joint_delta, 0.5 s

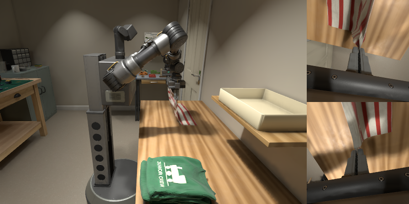R joints 129 3 -117 115 -53 24 -73, 433 -41 199, 4 0 -100, 100 6 4, 3. L joints 141 56 -134 129 -71 19 -109, 409 377 201, 5 -4 -100, -100 -7 -5, 3. Torso joints 678. Base. Camera 278 -1145 566, 0 94 -34, 100 1 2

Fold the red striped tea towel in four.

R449499502532514503531501 L445537505529496510503497
